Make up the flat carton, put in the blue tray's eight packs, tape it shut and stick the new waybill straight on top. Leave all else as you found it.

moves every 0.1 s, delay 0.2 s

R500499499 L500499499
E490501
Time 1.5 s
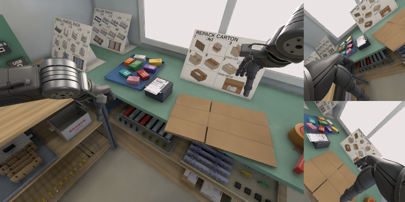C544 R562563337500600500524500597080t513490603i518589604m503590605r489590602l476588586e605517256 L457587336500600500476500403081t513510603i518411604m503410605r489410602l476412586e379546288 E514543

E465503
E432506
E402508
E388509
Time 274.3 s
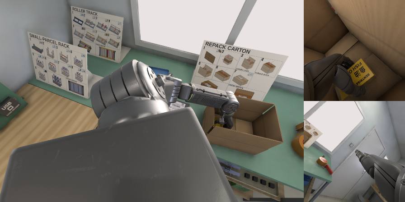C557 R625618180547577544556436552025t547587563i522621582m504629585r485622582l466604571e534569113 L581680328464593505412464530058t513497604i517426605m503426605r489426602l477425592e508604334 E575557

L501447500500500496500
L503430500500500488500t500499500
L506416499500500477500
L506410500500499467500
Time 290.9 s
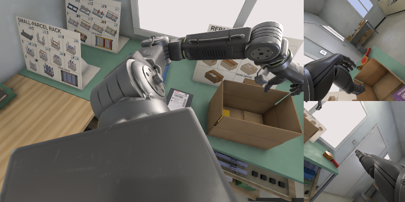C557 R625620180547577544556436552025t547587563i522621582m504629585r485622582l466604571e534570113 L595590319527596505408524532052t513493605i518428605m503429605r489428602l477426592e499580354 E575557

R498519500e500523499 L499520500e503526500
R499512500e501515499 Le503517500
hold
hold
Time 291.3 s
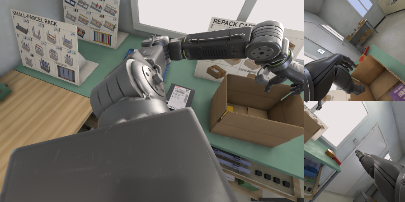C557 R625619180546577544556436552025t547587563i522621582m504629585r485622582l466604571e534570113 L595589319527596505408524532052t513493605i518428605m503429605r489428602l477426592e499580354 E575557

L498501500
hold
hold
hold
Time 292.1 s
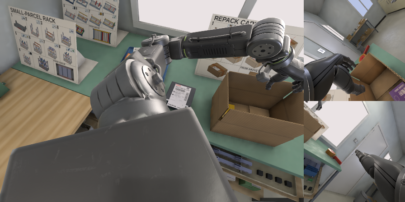C557 R625619180547577544556436552025t547587563i522621582m504629585r485622582l466604571e534569113 L596587322529595508408525531055t513494605i518427605m503427605r489427602l477425591e499580355 E575557

L511478577516486483500
L503477578516485482500l500501500
L494477579514485481500
L486476578513484481500
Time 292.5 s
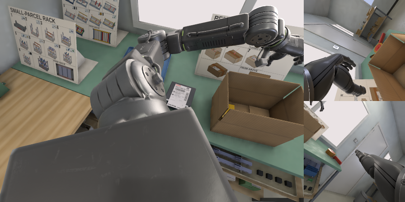C557 R625619180546577544556436552025t547587563i522621582m504629585r485622582l466604571e534569113 L602581345541587528409535523059t513497605i518425605m503425605r489425602l477423591e496577356 E575557

L478476577511484480500l500501501
L471476575509483479500
L464476572508483478500e464507496
L459477569506482478500l500499500
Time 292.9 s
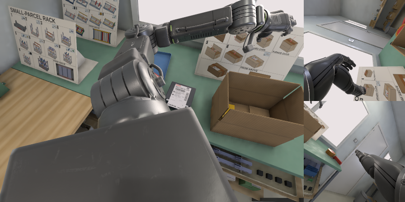C557 R625619179546577544556436552025t547587563i522621582m504629585r485622582l466604571e534569113 L599574371551573546415551513059t513497605i518425605m503425605r489425602l477424591e487573358 E575557

L453479566505481477500
L448481565503480477500
L443483564502479476500
L439484562501479476500
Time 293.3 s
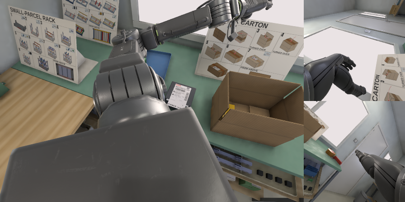C557 R625618179546577544556436552025t547587563i522621582m504629585r485622582l466604571e535569113 L588565392557557560429570502059t513497605i518425605m503425605r489425602l477424591e476577357 E575557

L436486559500478475500
L434488556498478474500
L432491553497477474500
L431492550496477473500
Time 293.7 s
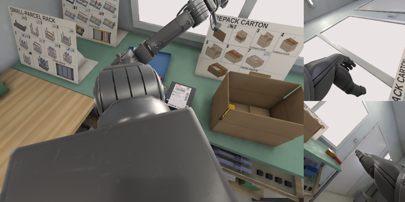C557 R625618179547577544556436552025t547587563i522621582m504629585r485622582l466604571e535569113 L570560412556542572450586489059t513497605i518425605m503425605r489425602l477424591e473591348 E575557

L429495547494476473500
L427497544493476472500
L425499542491475472500
L424502539490475471500
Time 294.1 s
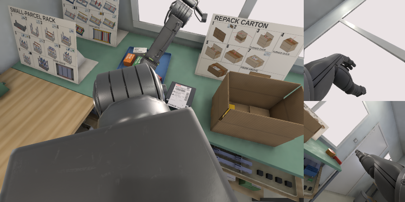C557 R625618180547577544556436552025t547587563i522621582m504629585r485622582l466604571e535569113 L548557429548531582481595475059t513497605i518425605m503425605r489425602l477424591e480603340 E575557

L423506536488474471500
L423510533486474470500
L422515529484474470500
L422519525482474470500
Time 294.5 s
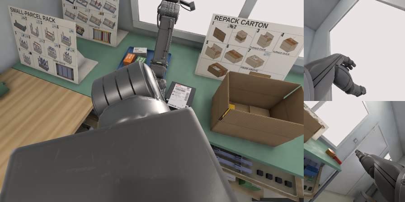C557 R625618180547577544556436552025t547587563i522621582m504629585r485622582l466604571e535569113 L522557443532529590523590463059t513497605i518425605m503425605r489425602l477424591e500606334 E575557

L422525520480474471500
L423529515477475471500e550450517
L426537509474475472500e541444520
L430543504471476473500e530440524
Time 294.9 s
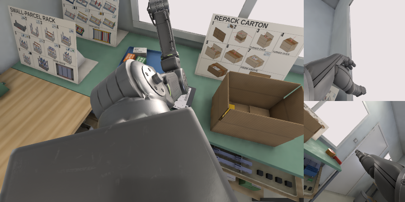C557 R625618179547577544556436552025t547587563i522621582m504629585r485622582l466604571e534569113 L500563450520537591555572458059t513497605i518425605m503425605r489425602l477424591e514600335 E575557

L435550497468477475500
L441555490465479477500
L449560483463481481500
L456564477461484484500
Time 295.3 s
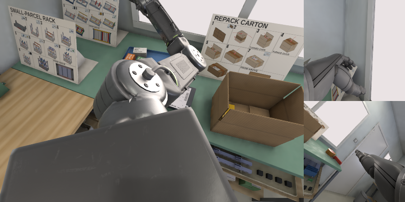C557 R625618179547577544556436552025t547587563i522621582m504629585r485622582l466604571e534569113 L476579452512562577584535459059t513497605i518425605m503425605r489425602l477424591e525579344 E575557

L465567472459487488500
L473568468459489491500
L482568464458491494500
L489568461458493497500
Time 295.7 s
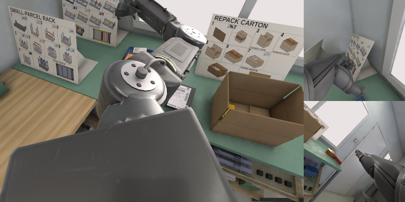C557 R625618179547577544556436552025t547587563i522621582m504629585r485622582l466604571e535569113 L465598445513585552593508463059t513497605i518425605m503425605r489425602l477424591e522571349 E575557

L496568458458496500500
L501564459460497501500
L502546469470499502500
L501525482
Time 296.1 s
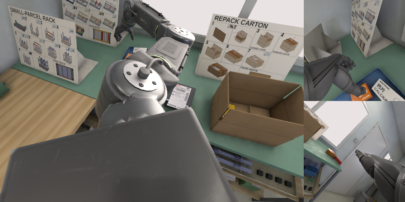C557 R625618179546577544556436552025t547587563i522621582m504629585r485622582l466604571e535569113 L462624430513599505595489471059t513497605i518425605m503425605r489425602l477424591e512574353 E575557

L500509492
hold
hold
hold
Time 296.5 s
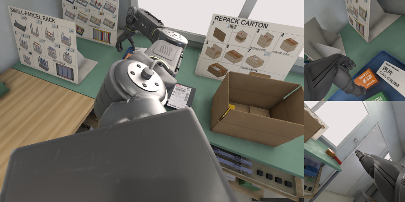C557 R625618179547577544556436552025t547587563i522621582m504629585r485622582l466604571e535569113 L462630425511599490596486474059t513497605i518425605m503425605r489425602l477424591e510576353 E575557

hold
hold
L499500499
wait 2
L499508495500502500500
L499516492500503500500
L499523490500504500500
L499525491500504500500
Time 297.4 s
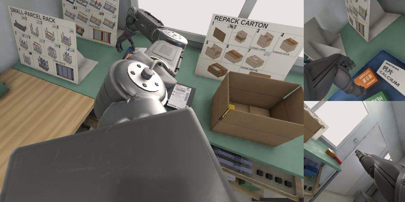C557 R625618179547577544556436552025t547587563i522621582m504629585r485622582l466604571e535569113 L462631424511599490595486473059t513497605i518425605m503425605r489425602l477424591e510576353 E575557

L499526493500503500500
L499527496
L499528498
L499527499
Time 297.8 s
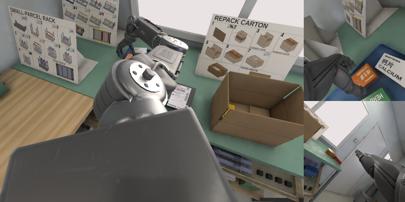C557 R625618179547577544556436552025t547587563i522621582m504629585r485622582l466604571e535569113 L462640422511599489594486469059t513497605i518425605m503425605r489425602l477424591e510581350 E575557

L499519499
L499511499
hold
Lm500494501
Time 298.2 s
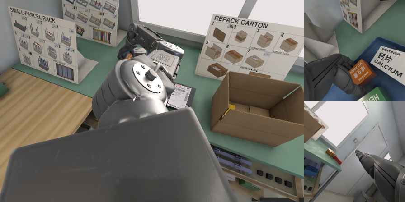C557 R625619180546577544556436552025t547587563i522621582m504629585r485622582l466604571e535569113 L462646422510599489594487469057t513497605i518425605m503429605r489425602l477424591e508584350 E575557

Lm500493501
Lm500492501
Lt499495500i500506500m500503501r500505500l500506500
Lt499489500i500511500m500504501r500511500l500511500
L499505501t500488500i500512500r500512500l500511500
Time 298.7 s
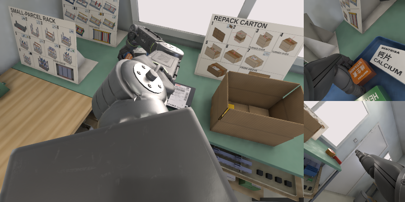C556 R625619180546577545556436552025t547587563i522621582m504629585r485622582l466604571e534569114 L462647422509599490594488469057t513497605i518425605m503429605r489425602l477424591e507585351 E575557

Lt500491500i500505500m500504500r500505500l500504500
L501506500t500504500i499500500m500504501l500502500
Li500499500
hold
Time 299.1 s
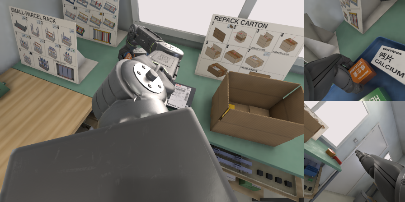C557 R625619180547577545556436552025t547587563i522621582m504629585r485622582l466604571e535569114 L461646422509599490594488469043t513489605i518434606m504433605r489435603l477435592e507585350 E575557

Lt501492499i500504499m500501499r500501500
Lt502475496i500512498m500506499r500503499
Lt503461488i499520495m500510497r500505499
Lt503461486i499522494m500512497r500506499l500502500
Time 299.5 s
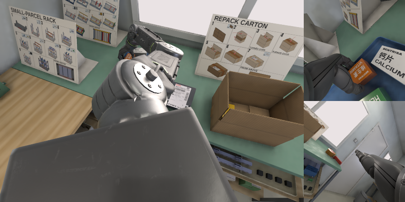C557 R625619180547577545556436552025t547587563i522621582m504629585r485622582l466604571e535569114 L461646422509599490594488469043t513490605i518435605m504434605r489434602l477436592e507585350 E575557

Lt503461485i499525493m500514497l500503500
Lt503463486r501507499l500504500
Lt502465488i500524494m501512498
L501505500t501470491i500519496m501509499
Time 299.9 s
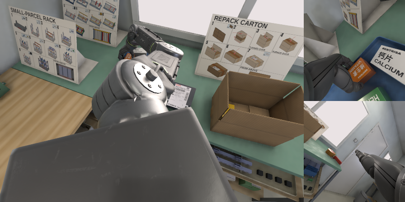C557 R625619180546577545556436552025t547587563i522621582m504629585r485622582l466604571e535569114 L461647422509599490594488469038t513486604i517435605m503435604r489436602l477438592e507585350 E575557

Lt500475493i501516497m501507499r500504499
L502504500t499480496i501512498m500505500r500503500
L502503500t498485497i500510499m500504500r500502500
L502495499t498486498i500509499
L501482499t498487498l500499500
L501465499t499482497i500512498m501505499e516482504
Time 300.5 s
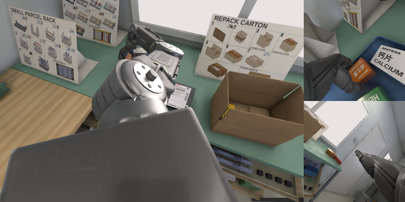C557 R625619180547577544556436552025t547587563i522621582m504629585r485622582l466604571e535569113 L462647422510599490594488469040t513488604i518435605m503436605r489436602l477440592e508584350 E575557

L499447499t500476495i500513498m501506499r500504499l500501500
L499435499t501473494i500514497m500507499
L499428498e518463508
L499426499l500501500e517456508
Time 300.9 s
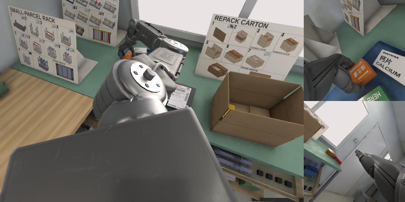C557 R625618179547577544556436552025t547587563i522621582m504629585r485622582l466604571e535569113 L462636421511599490594486469040t512489604i518436605m504436605r489436602l477439592e513578351 E575557

L499424499t501475494e516447508
L498436499t501476494i499513497e511451507
L498458498t501477495m500506498r501503500e506465505
Lt501478496i499512498
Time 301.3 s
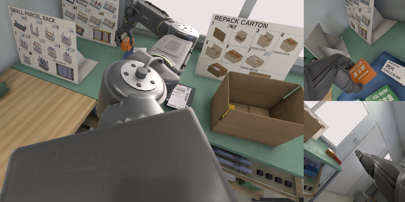C557 R625618179547577544556436552025t547587563i522621582m504629585r485622582l466604571e535569113 L463616421511599490594486469040t512488604i518436605m503436605r489436602l477440592e517568353 E575557

L498493499t501479496
Lm501505499
Lt500480496i500512498
R499499499 Li500511498
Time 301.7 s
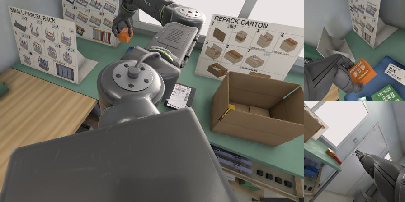C557 R625619180547577544556436552025t547587563i522621582m504629585r485622582l466604571e535569113 L462606421511599489594486469040t512488604i517436605m503436605r490436602l477441592e519559354 E575557

R499495499e500495500 L500494499e500496500
R499487499e500487500 L500486499i500512498e500487500
R499477499e500478500 L499476499e500478500
R499469499e500471499 L499469499t501479496e500471500
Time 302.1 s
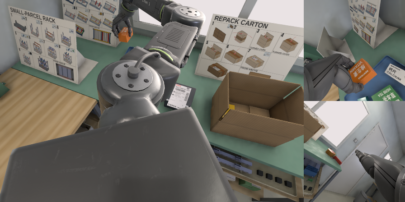C557 R625618179547577544556436552025t547587563i522621582m504629585r485622582l466604571e535569113 L462605421511599489594486469040t512488604i518436606m504436605r490436603l477441592e519559354 E575557

R498465499e500468499 L499466499e500469500
R498465499e500467499 L499465499e501468500
R499469500e500470500 L499469499e500470500
R499476500e501475501 L499476499e500473500
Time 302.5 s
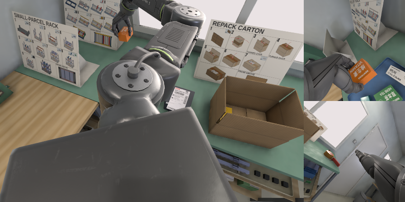C557 R625617179547577544556436552025t547587563i522621582m504629585r485622582l466604571e535569113 L462604421511599489594486469040t512488604i518436606m504436605r490436603l477441592e519559354 E575557

hold
L499493499
R499498499
hold
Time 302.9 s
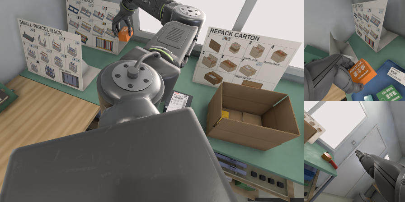C557 R625618180547577544556436552025t547587563i522621582m504629585r485622582l466604571e535569113 L462605421511599489594486469040t512488604i518436606m504436605r490436603l477441592e519559354 E575557

hold
hold
B500501498
B497507487
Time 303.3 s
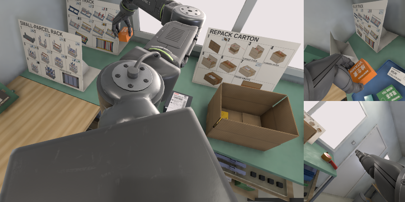C557 R625618179547577544556436552025t547587563i522621582m504629585r485622582l466604571e535569113 L462605421511599489594486469040t512488604i518436606m504436605r490436603l477441592e519559354 E575557

B493516470
B490524455
B489526452
B491521462
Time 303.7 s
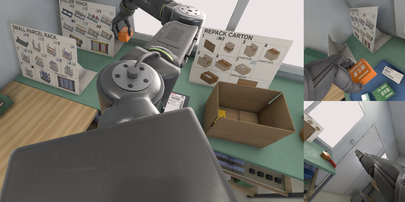C556 R624618180546577545556436552025t547587563i522621582m504629585r485622582l466604571e536569114 L462604421511599490594487469040t512488604i518436606m504436605r490436603l477441592e517558355 E575557

B495511480
Lt502480497r500504499
hold
hold
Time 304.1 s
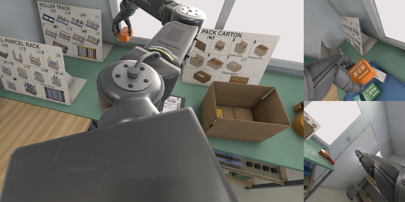C557 R625617179547577544556436553025t547587563i522621582m504629585r485622582l466604571e536569111 L463606420511599489594486469040t512488604i518436606m504436605r490436603l477441592e521559352 E575557

Lt501479496
hold
Lt500478495i499513497m500506498
hold
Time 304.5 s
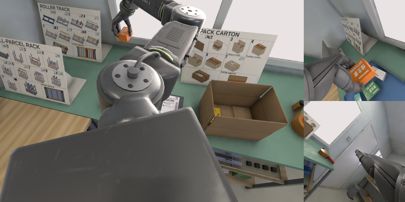C557 R625618180546577544556436552025t547587563i522621582m504629585r485622582l466604571e534569113 L462605421511599489594486469040t514488605i518436606m504436605r490436602l477441592e519559354 E575557

hold
Lt500476495
Lt500475495i500514497m500506499
hold
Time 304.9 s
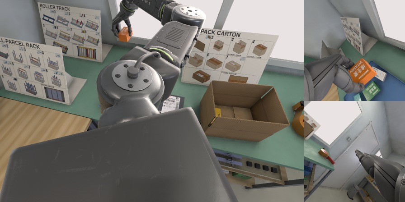C557 R625618179547577544556436552025t547587563i522621582m504629585r485622582l466604571e535569113 L462605421511599489594486469040t513488604i517436605m504436605r490436602l477441592e519559354 E575557

hold
L488476504507500498500t500476495
L479453508513499497500
L472432511519499496500t500478495i500513497r500503500
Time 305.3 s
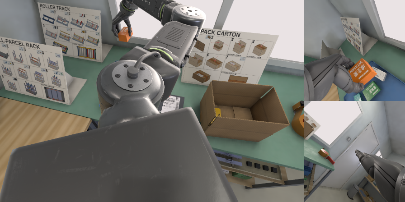C557 R625618179547577544556436552025t547587563i522621582m504629585r485622582l466604571e535569113 L462605421511599489594486469040t513488605i518436605m504436605r490436602l477441592e519558354 E575557

L472424511521499496500t500478496
L477420512522500496500t500479496i500512498m500506499
L483419512523501497500e496465500
L491418512524501498500
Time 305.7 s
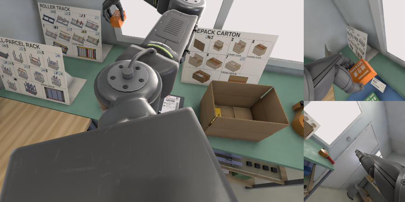C557 R625618179547577544556436552025t547587563i522621582m504629585r485622582l466604571e535569113 L455585425515598508594488467040t513488605i518436605m504436605r489436603l477441592e517551355 E575557

L499418511524501498500
L508419510525502499500
L516420510525502500500
L526424509526503501500
